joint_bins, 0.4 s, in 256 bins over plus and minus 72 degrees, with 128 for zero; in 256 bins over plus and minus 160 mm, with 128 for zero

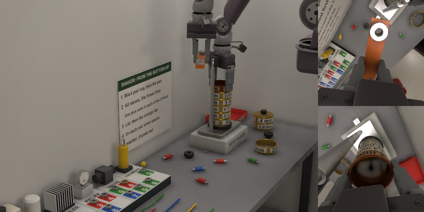R joints -27 42 39 67 0 32 -41, 455 12 229, 0 0 -100, 92 -38 0, 79. L joints 2 20 24 101 0 35 -67, 438 204 370, 1 0 -100, -90 -43 -1, 27. Torso joints 892. Base. Camera -358 1722 776, 51 -80 -32, -85 -53 -1

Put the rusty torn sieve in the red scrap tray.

128 123 127 131 128 131 128 188 128 128 128 128 128 128 128 52 128 128 128 128
